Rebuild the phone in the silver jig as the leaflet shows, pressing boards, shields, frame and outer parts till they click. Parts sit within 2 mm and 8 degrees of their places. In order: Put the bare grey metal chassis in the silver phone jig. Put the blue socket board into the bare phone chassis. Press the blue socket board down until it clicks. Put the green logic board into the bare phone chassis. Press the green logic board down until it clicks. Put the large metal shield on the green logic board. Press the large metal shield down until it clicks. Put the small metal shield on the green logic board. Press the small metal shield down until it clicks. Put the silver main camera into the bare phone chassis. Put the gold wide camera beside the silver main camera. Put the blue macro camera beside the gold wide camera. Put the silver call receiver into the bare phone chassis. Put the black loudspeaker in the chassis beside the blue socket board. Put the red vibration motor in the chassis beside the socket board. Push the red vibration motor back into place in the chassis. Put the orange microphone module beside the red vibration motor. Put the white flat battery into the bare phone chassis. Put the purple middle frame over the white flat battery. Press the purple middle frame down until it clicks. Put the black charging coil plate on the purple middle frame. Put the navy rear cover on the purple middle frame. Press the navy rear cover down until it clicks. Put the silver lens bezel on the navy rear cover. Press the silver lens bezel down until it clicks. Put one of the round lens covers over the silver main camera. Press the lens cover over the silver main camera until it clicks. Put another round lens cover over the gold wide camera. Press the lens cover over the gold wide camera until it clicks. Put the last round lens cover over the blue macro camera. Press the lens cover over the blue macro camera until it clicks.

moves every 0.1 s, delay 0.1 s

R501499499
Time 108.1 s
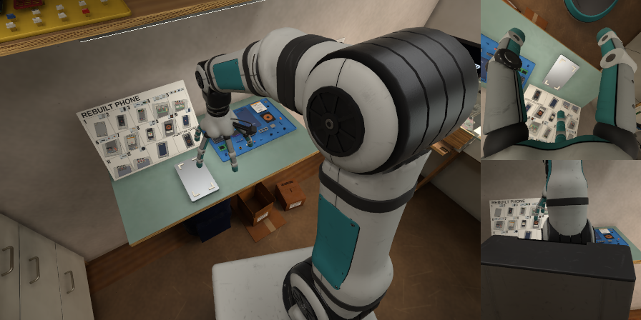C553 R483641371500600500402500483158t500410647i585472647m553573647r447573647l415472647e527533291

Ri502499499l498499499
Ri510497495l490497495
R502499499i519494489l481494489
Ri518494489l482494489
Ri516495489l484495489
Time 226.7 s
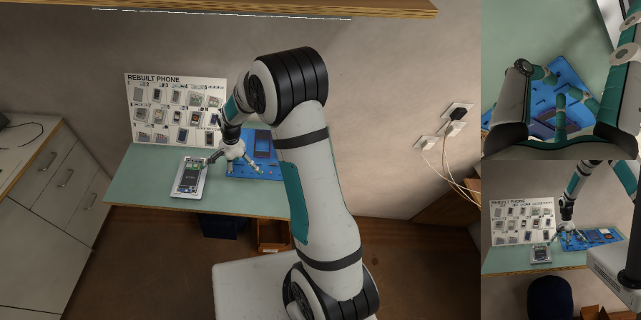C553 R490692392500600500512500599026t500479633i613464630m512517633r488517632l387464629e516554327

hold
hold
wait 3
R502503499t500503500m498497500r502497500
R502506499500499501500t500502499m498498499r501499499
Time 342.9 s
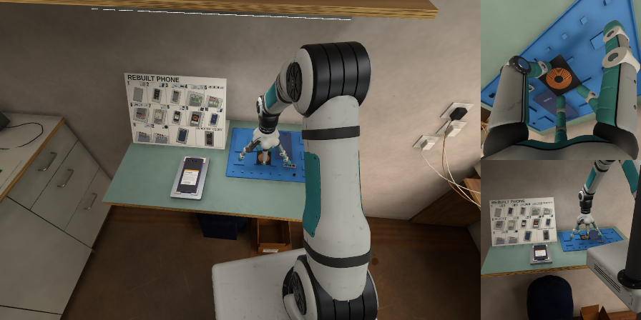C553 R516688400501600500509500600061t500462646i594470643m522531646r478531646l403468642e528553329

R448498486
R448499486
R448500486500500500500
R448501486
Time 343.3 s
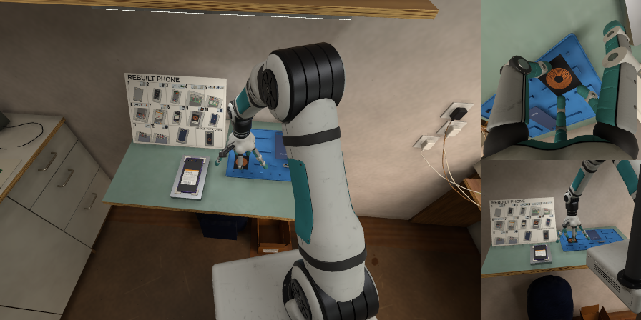C553 R493688394501600500510500600061t500462646i594470643m522531646r478531646l403468642e518553326

R448501486
R448501486
R448501486
R449501486
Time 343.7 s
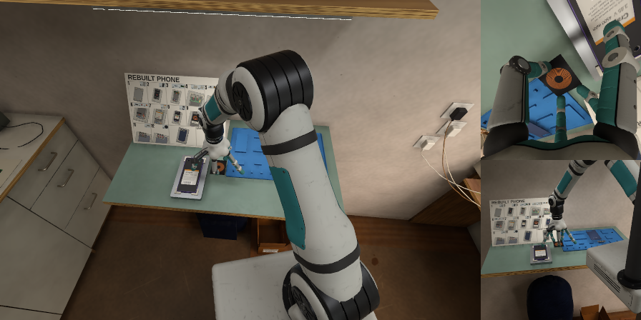C553 R471688389502600500510500600061t500462646i594470643m522531646r478531646l403468642e507556324

R451503486
R455504488
R466506490
R478507493
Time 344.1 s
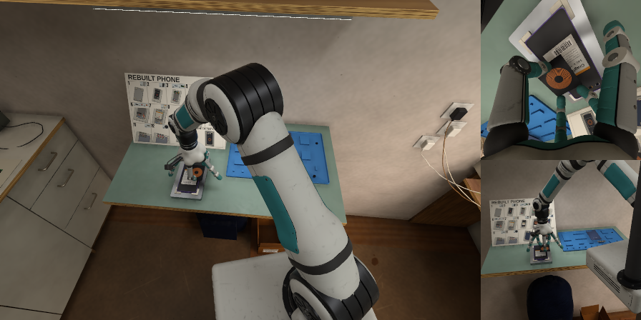C553 R452691384502600500510500600061t500462646i594470643m522531646r478531646l403468642e498560323

R490505496
R496502499
hold
R501499499500499500500
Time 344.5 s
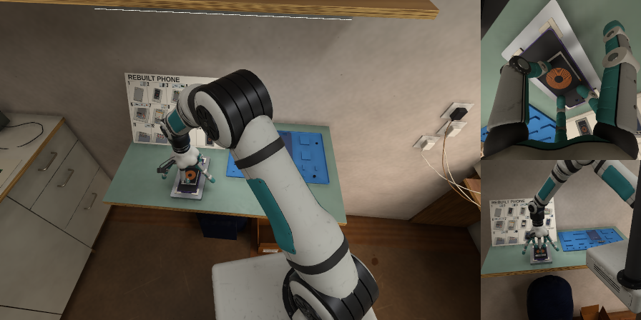C553 R448693383501600500510500600061t500462646i594470643m522531646r478531646l403468642e496562323

hold
hold
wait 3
R503498499
hold
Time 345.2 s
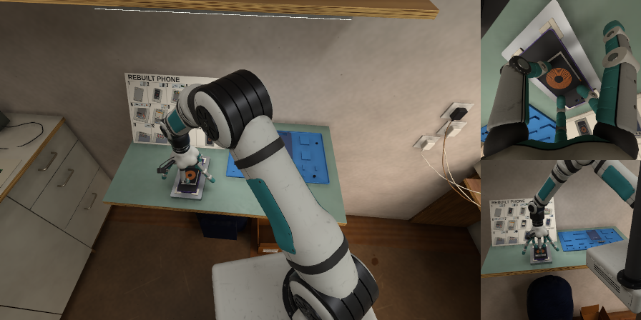C553 R448692383501600500509500600061t500462646i594470643m522531646r478531646l403468642e496562323

hold
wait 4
R500500500
R500502500
R500503500
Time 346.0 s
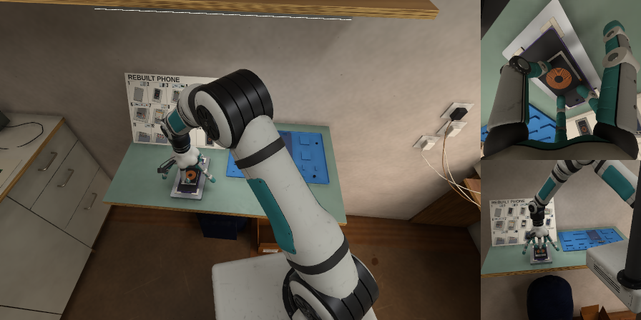C553 R448693383501600500509500600061t500462646i594470643m522531646r478531646l403468642e496563324

R501503499
R501503499
R502502499
R502501499
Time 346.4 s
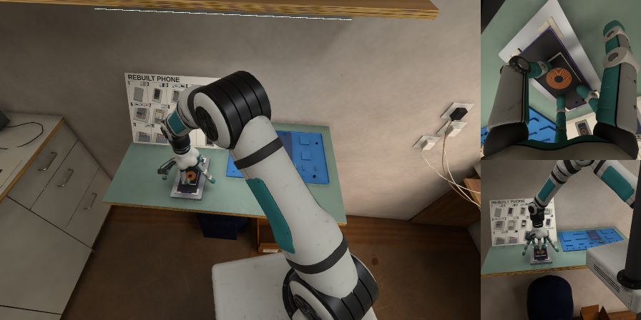C553 R448694383501600500509500600061t500462646i594470643m522531646r478531646l403468642e495563324

hold
R501499499
hold
Rl496499497
Rt500503499i505498497m499498500r501498499
Rt500499500i512496492m501501500r499501500l491497494
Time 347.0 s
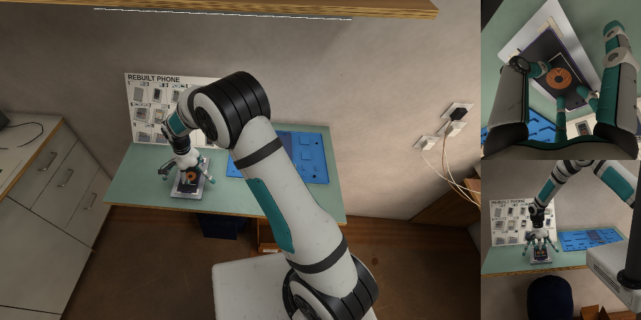C553 R448695383501600500509500600060t500462646i594470643m522531646r478531646l403468642e495563324

Rt500496500i513496491m503503500r497503500l484495488
Ri512496491
Rt500497500i510497492m503503500l491497492
Rm502503501l494498495
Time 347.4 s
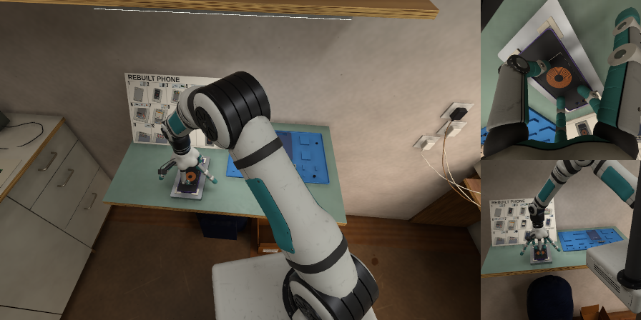C553 R448695383501600500509500600067t500458646i608465634m524533646r476533646l391465633e495563324

hold
hold
hold
hold
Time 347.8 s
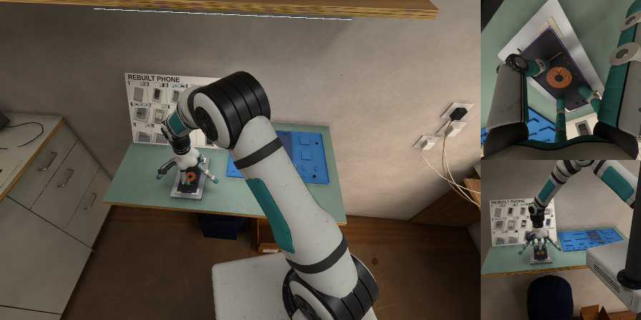C553 R448695383501600500509500600069t500457647i613463629m525534646r475534646l389464631e495563324

hold
R501495499m501502501
R501491500
R499492503503500500500m500500501
R497495506506500500500m499499499
R494498508508500500500
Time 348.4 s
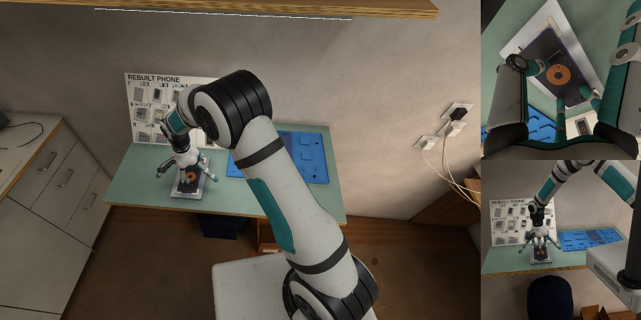C553 R448692384502600503509497600070t500457647i613463629m526536647r475534646l389464631e495562323

R493499510508500500500m499499499
R496502507505500500500
R500504502
R501503499501500501500
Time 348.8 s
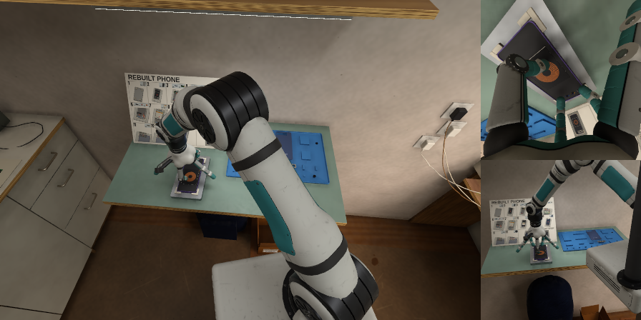C553 R445693388502599511509489599069t500457647i613463629m525534646r475534646l389464631e494563323

R500500497
hold
R499499497
R500496498
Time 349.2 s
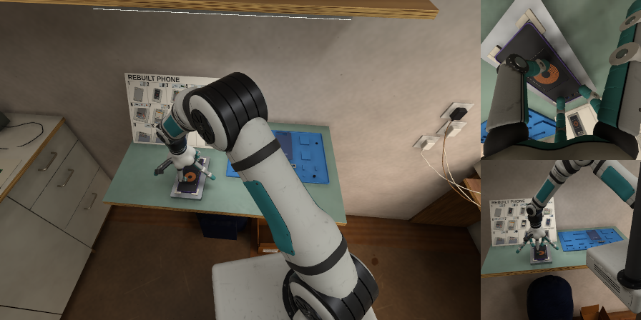C553 R445694388501599512509488599068t500458646i613463629m525534646r475534646l389464631e494563322

R501494498
hold
hold
hold
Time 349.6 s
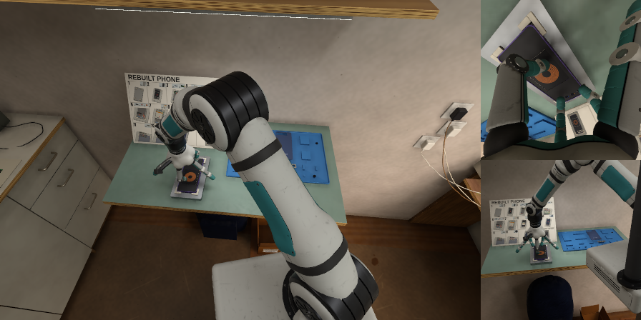C553 R445692387501599512509488599069t500458646i613463629m525534646r475534646l389464631e494562322

hold
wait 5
R509494503t500498500m501502500r499502500
R520490506
R534491511
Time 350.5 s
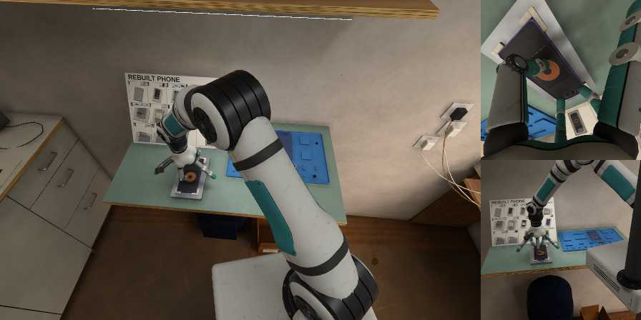C553 R448690389501599512509488599071t500456646i613463629m525536646r475535646l389464631e497560322

R545494516
R551497518
R552498518
R552499518
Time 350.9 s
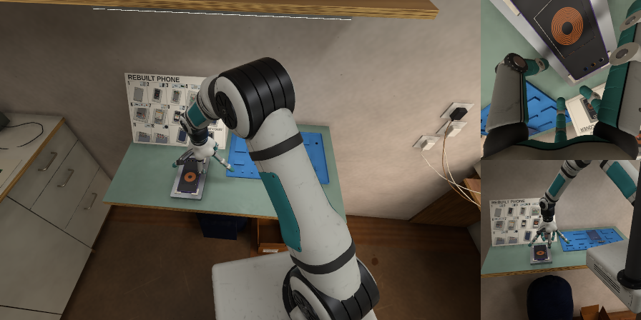C553 R468689396501599512509488599073t500456646i613463629m526536646r474536646l389464631e506557325

R552499519
R553499519
R553499519
R552499518
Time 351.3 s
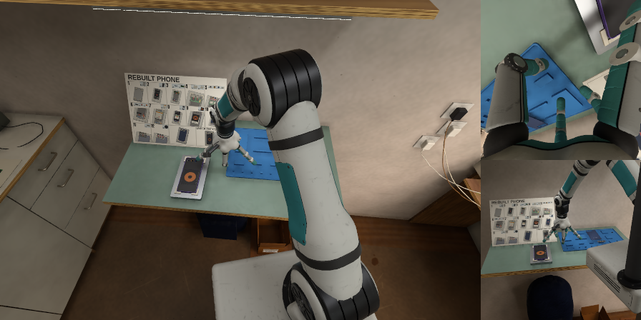C553 R490689405501599512509488599073t500456646i613463629m526536646r474536646l389464631e516556329

R552500518
R552500518
R552499518
R552499518
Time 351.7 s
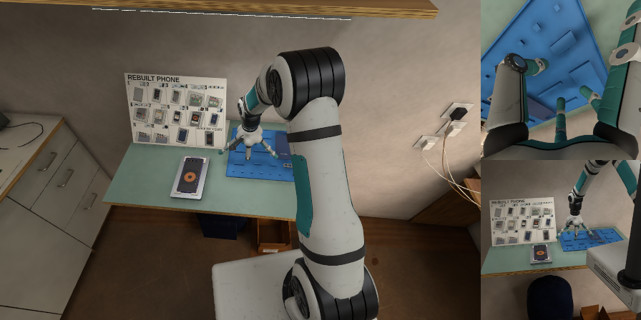C553 R512689413501599512509488599073t500456646i613463629m526536646r474536646l389464631e526557333

R552499518
R552499519
R551500518500501499500
R543500515500504500500
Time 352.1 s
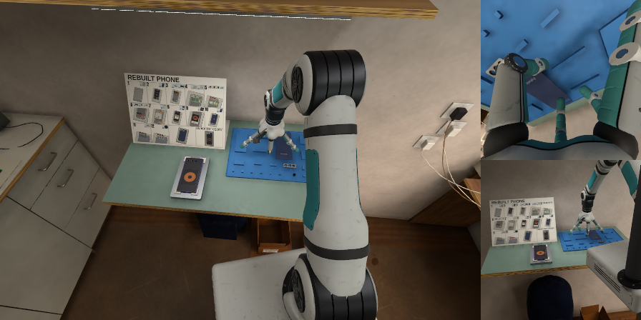C553 R534690421501599512509488599073t500456646i613463629m526536646r474536646l389464631e536560337

R533500511500508500500
R519500506500513500500
R508501502499517500500
R502501500499519501500
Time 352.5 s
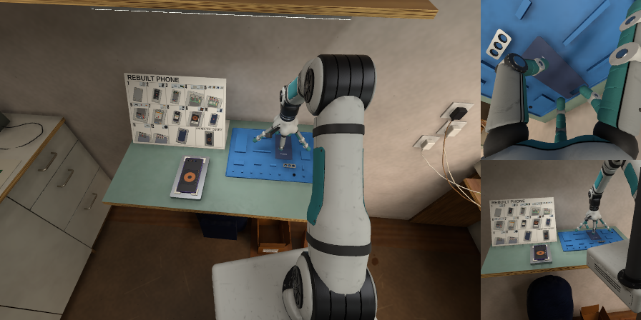C553 R543690424502599510527489596073t500456646i613463629m526536646r474536646l389464631e540563339

R501501500499519501500
R502501500500519501500
R503501500500519501500
R503501500499519501500
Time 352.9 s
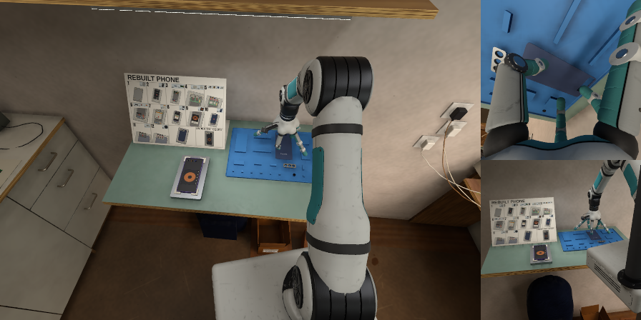C553 R544691425503600509553491584073t500456646i613463629m526536646r474536646l389464631e540564340

R503501500499519501500
R503501500499519501500
R503500500499520502500
R502501500499520502500
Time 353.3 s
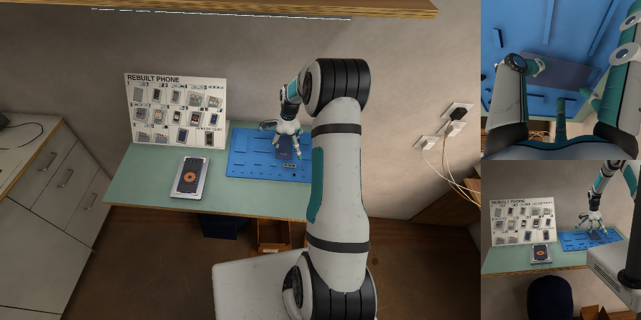C553 R545692425503600506575494566073t500456646i613463629m526536646r474536646l389464631e541566341

R503501500499519501500
R503501500499519501500
R503501500499519501500
R503501499499519501500
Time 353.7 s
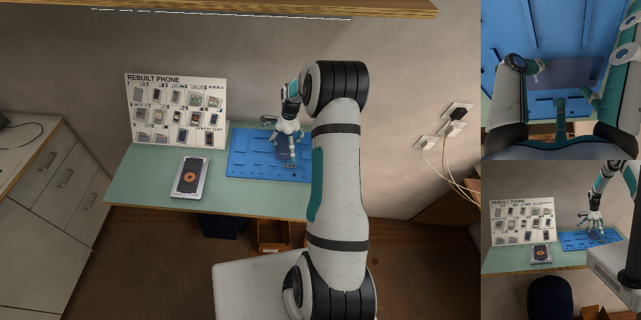C553 R546693425503600503591496542073t500456646i613463629m526536646r474536646l389464631e541568342

R503500500499519501500
R502501500499519502500
R502501500499519502500
R503501500499519501500
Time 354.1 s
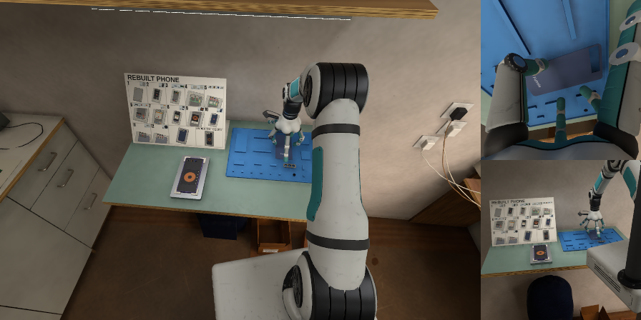C553 R547694426501600501599499514073t500456646i613463629m526536646r474536646l389464631e542569343

R503500500500518501500
R502501500500514501500
R501500499500509501500
R501500499500504500500
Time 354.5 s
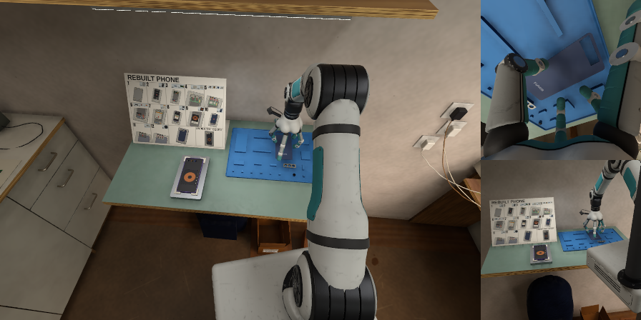C553 R547694426500600500600500493073t500456646i613463629m526536646r474536646l389464631e543570344

hold
R500499499500500500500
hold
hold
hold
hold
R500499499
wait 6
R500504498
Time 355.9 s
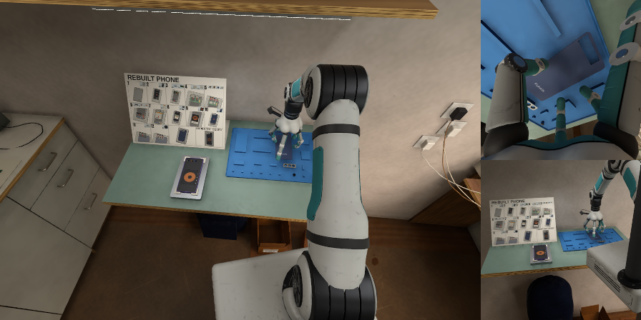C553 R547694426500600500600500492073t500456646i613463629m526536646r474536646l389464631e543570344

R500509498
R500510499
R500507500
hold
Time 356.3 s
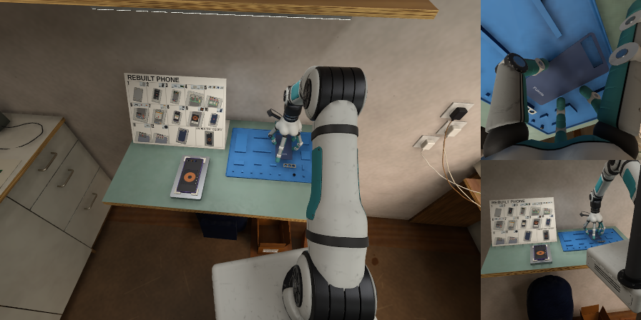C553 R547698426500600500600500492073t500456646i613463629m526536646r474536646l389464631e543572345

hold
R501500498
hold
Rm500499500r501499500
Rm498496500r502496500
hold
Rm497496500r502496500
Rt500503500m499499500r501499500l499500499
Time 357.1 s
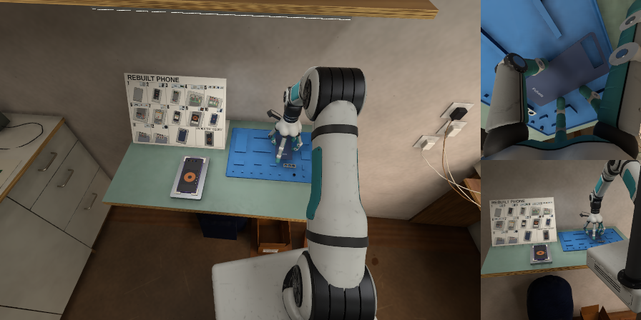C553 R547698426500600500600500492070t500455647i613463629m525534647r475534647l389464631e543572345

Rt500507499i497501502m497497499r503496499l501501501
Ri494502505m497496499l504502504
Rt500507499i494502505l505502505
R500500499i494502505r503496499l505501504
Ri494502505l504501503
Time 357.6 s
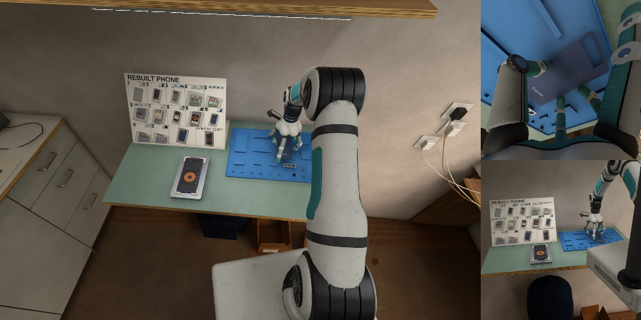C553 R547698426500600500600500492065t500460646i607465634m524533646r476533646l394466635e543572345

Rt500503499i494502505l504501503
Ri494502504
R500498499
R500495499
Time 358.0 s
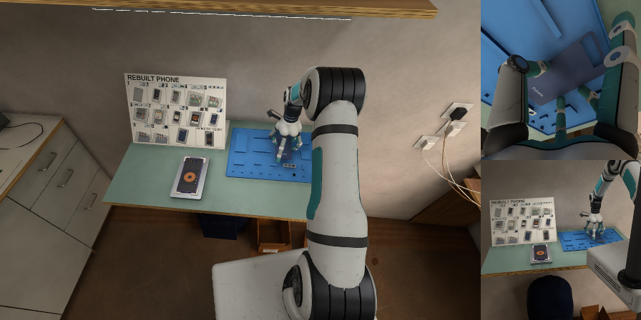C553 R547698426500600500600500492065t500460646i600468640m524533646r476533646l398467638e543572345

R500492499i497501502l501500501
R501492499i496501502
R501495499
hold
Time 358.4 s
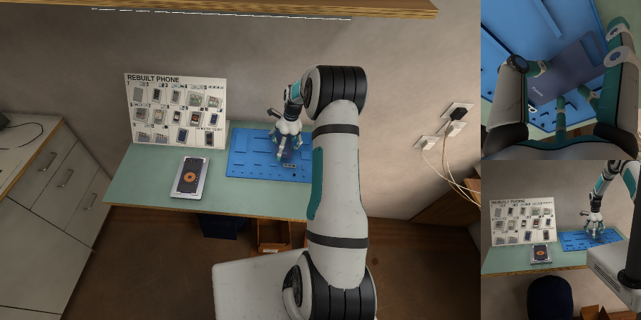C553 R547696426500600500600500492065t500459646i596469642m524533646r476533646l399467639e543571344

Ri498501501l499500499
hold
R499498499
R494493496
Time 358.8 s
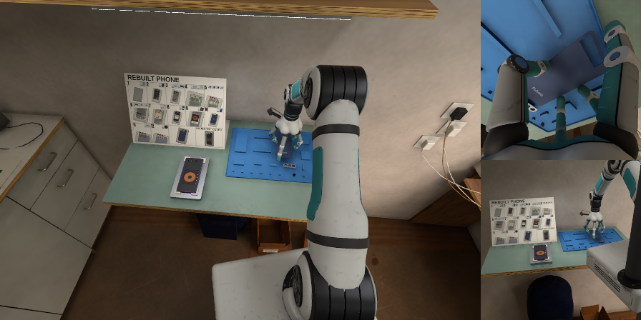C553 R547695426500600500600500492065t500459646i593470643m524533646r476533646l401468641e543571344

R487487491
R475485484
R464486477
R457490474
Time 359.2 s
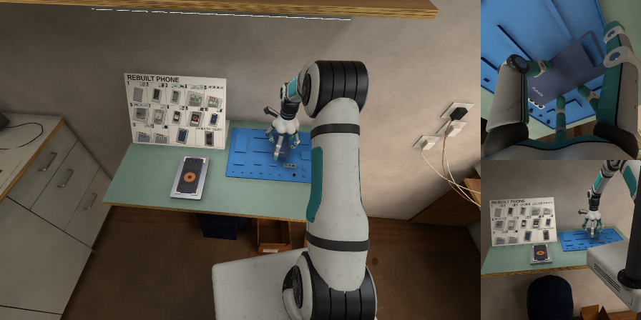C553 R539691421500600500600500492065t500459646i593470643m524533646r476533646l402468641e538564339

R455493473
R455495473
R456495473
R455496474
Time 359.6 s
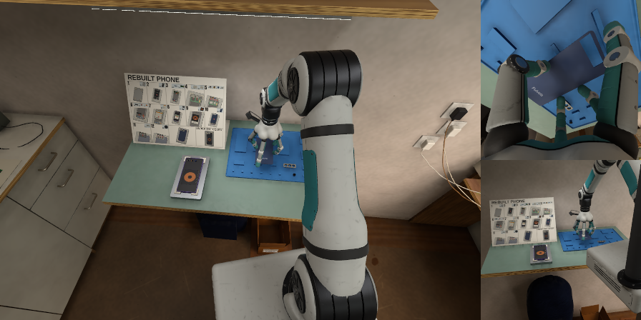C553 R520688410501600500600499492065t500459646i593470643m524533646r476533646l402468641e529557333

R454497476
R453498479
R452499480499501501500
R452500482
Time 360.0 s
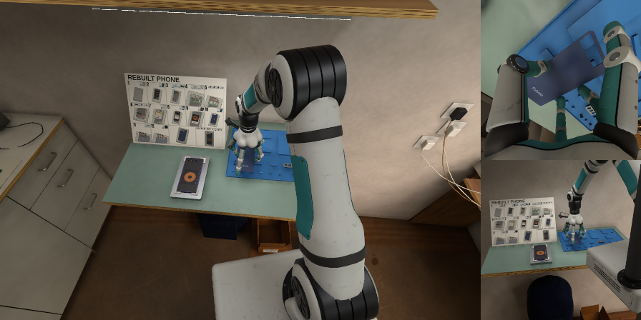C553 R500688400501600500600499492065t500459646i593470643m524533646r476533646l402468641e520555329

R452500483
R451501483
R451501484
R452501484
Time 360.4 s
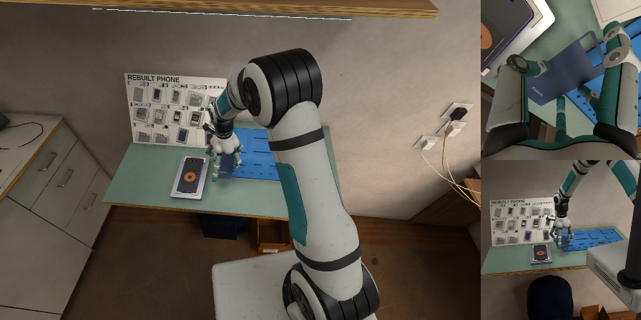C553 R478688393500600499600500491065t500459646i593470643m524533646r476533646l402468641e510556326

R453502484
R454503485
R457505486
R468505489
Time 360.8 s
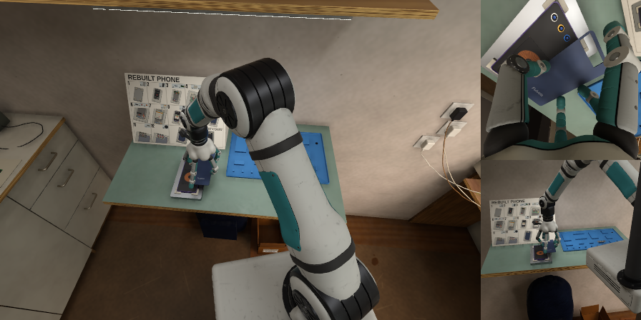C553 R458690387500600499600500491065t500459646i593470643m524533646r476533646l402468641e500560324

R481506493
R491504496
R497502498
R500500499
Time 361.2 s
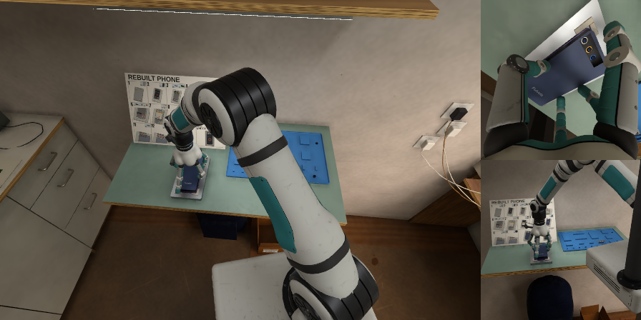C553 R450692384500600499600500491065t500459646i593470643m524533646r476533646l402468641e497562324

R501499499
hold
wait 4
R502498499
hold
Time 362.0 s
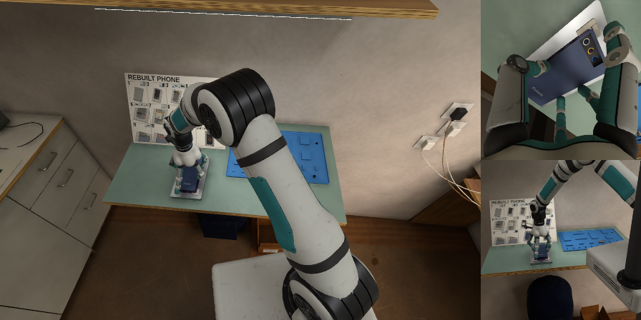C553 R450692384500600499600500491065t500459646i593470643m524533646r476533646l402468641e497562324

hold
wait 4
R502503500501500500500
R502507500
hold
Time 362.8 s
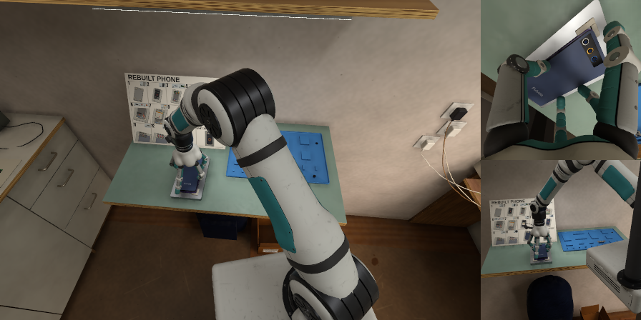C553 R450694385500600500600500491065t500459646i593470643m524533646r476533646l402468641e497563325

hold
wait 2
Rt500502499i505498497m499498499r501498499
Rt500499500i512496492m501501500r499501500l489496492
Rt500497500i513496492m502503500r498503500l485495487
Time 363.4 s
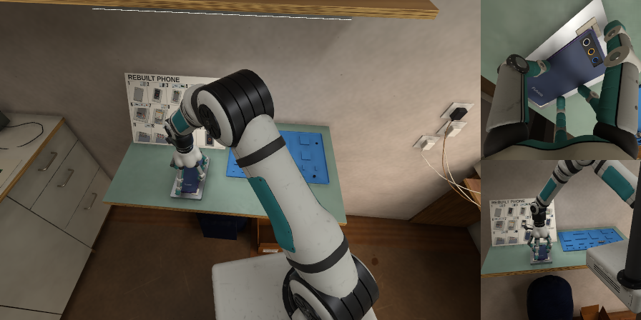C553 R450694385500600500600500491065t500459646i598468641m524533646r476533646l401468640e497563325

Rt500497501i512496491
Ri510497492r498503501l491497492
Rr498502500
Rr499501500l498499498
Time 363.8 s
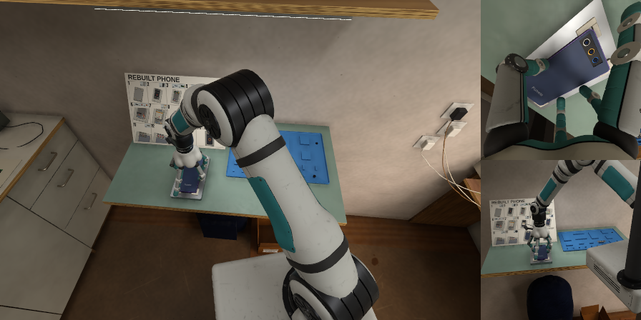C553 R450694385500600500600500491072t500456647i611464631m526535646r474536647l390464632e497563325

Rl497499497
Rl497499497
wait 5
R501497499
R501496499
R501496499
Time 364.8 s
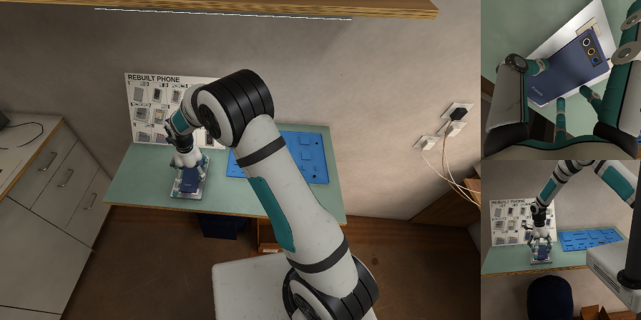C553 R450694385500600500600500491072t500456647i613464629m526535646r474536646l389464631e497563324

hold
hold
hold
Rt500504500m498498500r502497500
Rt500508500m496495500r504495500
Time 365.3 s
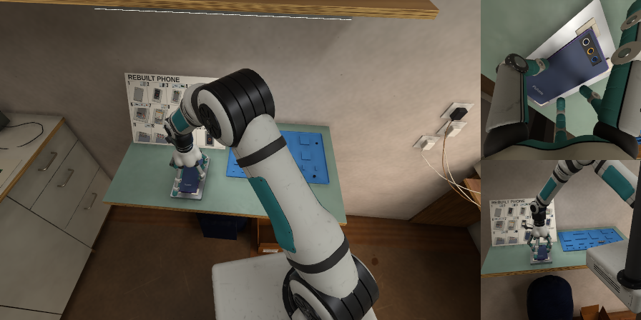C553 R450693385500600500600500491071t500457647i613464629m526535646r474536646l389464631e497562324

R500499500t500510500m494492500r506492500
Rt500506500m494492500r506491500
R500499499t500506500m498496500r503496500
Rm498497500r503496500
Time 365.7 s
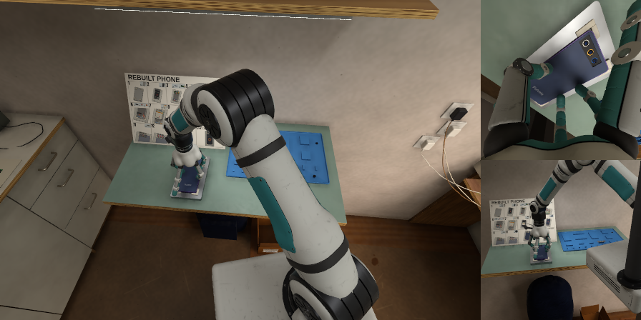C553 R449693385500600500600500491051t500466647i613464629m520527646r480527647l389464631e497563324

R500499499t500507498i499500501m498497499r503497499l499500499
Rt500501500i500500499m499500500r501499500l498500498
R501502499t500499500m499499500l498499498
R501504499l497499497
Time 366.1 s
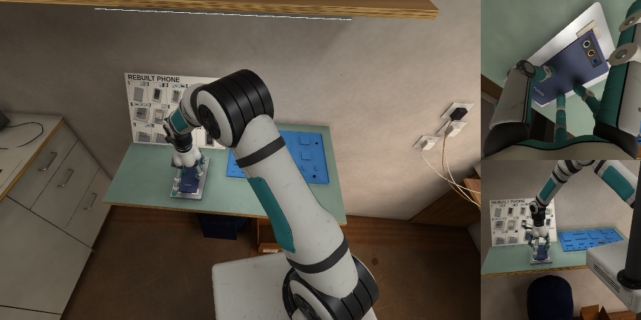C553 R449694385500600500600500491046t500470646i611464631m518526646r482525646l389464631e496563325

R501506499i504499496
R501507499i504499496
R501510499r500500501
R501512499t500498501i504498496m500500501
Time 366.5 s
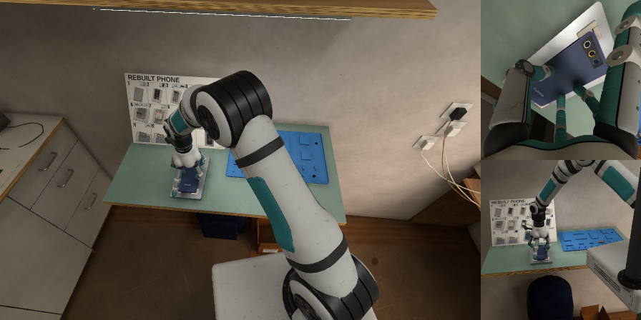C553 R449695385500600500600500491046t500470646i610465632m518526646r482526646l388464630e496564326

R501514499t500501500i502499498m500499500r501499500l499500499
R501516499t500504499i500499500m498496499r502496499l501500501
Rt500507498i496501504m496493498r504494498l504501504
R502516499499500500500t500510496i493502506m494491497r506491497l507502506
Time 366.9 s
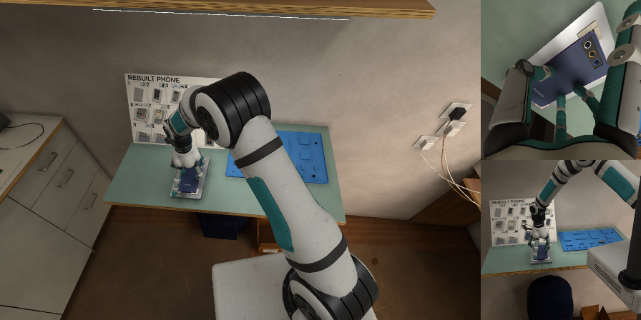C553 R448695386500600501600500491045t500471645i610464632m518526645r482526645l390464632e495564327

Rt500512495i493503506m493490496r507489496l507502506
Ri493502505l507502505
Rt500503500i495502504m498497500r502497500l505502504
Rt500497502i496501503m500500502r500502502
